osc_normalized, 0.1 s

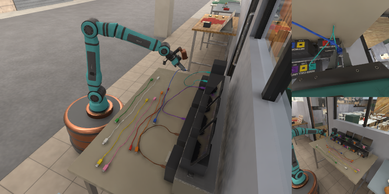R 805 87 151, 72 10 -69, -14 99 0, 15. Camera 773 -1183 783, -17 79 -60, 98 22 1

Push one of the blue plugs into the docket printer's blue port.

[0.071, -0.012, -0.002, -0.002, -0.003, -0.116, 1.00]
